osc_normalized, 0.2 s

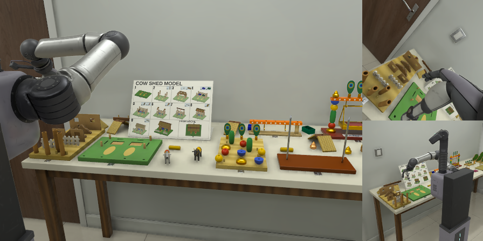R 418 87 1049, 0 0 -100, 100 0 0, 81, tips 13 -11 103, 20 89 104, 5 89 105, -8 33 58. Base. Camera -568 -608 1296, 93 19 -32, 19 -98 -3

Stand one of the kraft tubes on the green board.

[-0.006, -0.016, -0.106, 0.000, 0.000, 0.000, -0.56, 0.000, 0.058, 0.003, 0.000, -0.069, 0.003, 0.000, -0.060, 0.000, 0.000, 0.000, 0.000, 0.000, 0.000, 0.000]
